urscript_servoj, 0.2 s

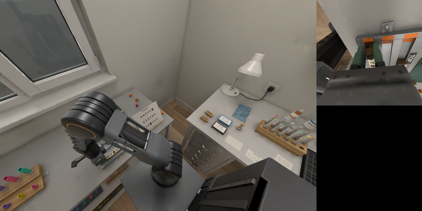R joints -35 36 118 8 33 -61, 359 229 44, -12 0 -99, 99 0 -12, 23. Torso joints 477. Base. Camera -3 113 742, 48 -45 -75, -69 -73 0
servoj([-0.6169, 0.6201, 2.0534, 0.1386, 0.5716, -1.0713])
rq_move(192)
set_torso([0.477])
set_base([0.000, 0.000, 0.0000])

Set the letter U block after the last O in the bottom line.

servoj([-0.6187, 0.6264, 2.0551, 0.1298, 0.5526, -1.0627])
rq_move(203)
